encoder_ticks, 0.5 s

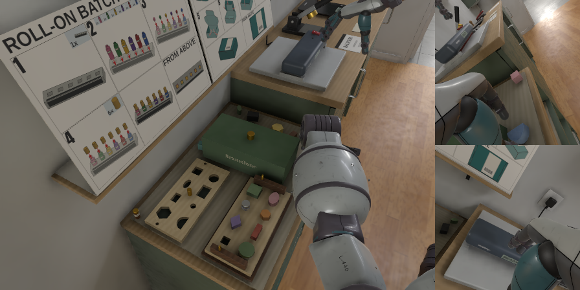R joints 93 74 -95 121 45 -56 63, 631 -346 284, 4 0 -100, 100 -2 4, 119, tips 21 -14 152, 30 130 154, 6 130 155. L joints 47 39 -63 108 47 -50 -11, 557 4 63, 12 0 -99, -37 93 -4, 26, tips 21 -26 153, 22 -90 155, 9 -54 93. Torso joints 535. Camera 357 695 783, 45 -55 -70, -79 -62 -2
3111,2893,973,3426,2558,1411,2763,119,21,-14,152,30,130,154,6,130,155,2587,2487,1329,3282,2586,1479,1917,26,21,-26,153,22,-90,155,9,-54,93,535

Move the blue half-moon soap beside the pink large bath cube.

3111,2893,973,3426,2557,1411,2764,119,21,-14,152,30,130,154,6,130,155,2576,2482,1323,3259,2587,1498,1904,17,21,-32,153,23,-84,155,9,-54,93,535
